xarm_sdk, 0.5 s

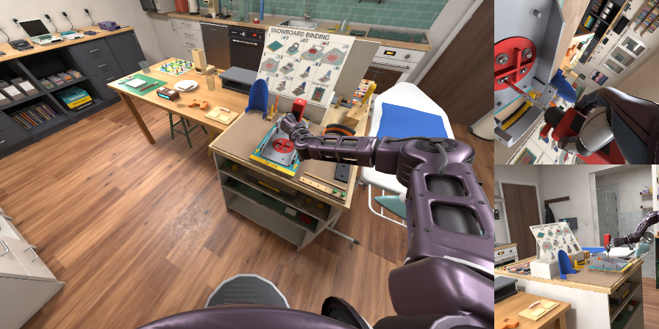R 694 -189 174, 84 -51 -18, 51 86 -2, 36, tips 16 12 105, 20 61 105, 5 61 105, -8 36 47, -18 35 43. Base. Head 0 50. Camera 130 -3 578, 64 0 -77, 0 -100 0
arm.set_servo_cartesian([693.6, -189.3, 174.3, -173.2, 79.8, 155.8])
arm.set_gripper_position(383)
arm.move_thumb(15.8, 12.3, 104.7)
arm.move_index(19.9, 61.4, 105.1)
arm.move_middle(5.4, 61.0, 104.9)
arm.move_ring(-8.3, 36.1, 46.8)
arm.move_little(-18.3, 34.9, 42.7)
base.move(0.0, 0.0, 0.0)
head.move(0.3, 50.3)

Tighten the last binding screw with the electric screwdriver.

arm.set_servo_cartesian([692.3, -187.6, 177.9, -176.5, 80.2, 154.9])
arm.set_gripper_position(221)
arm.move_thumb(17.8, 41.3, 96.7)
arm.move_index(18.4, 48.5, 102.6)
arm.move_middle(4.5, 48.4, 101.0)
arm.move_ring(-8.3, 36.2, 46.6)
arm.move_little(-18.0, 35.0, 42.7)
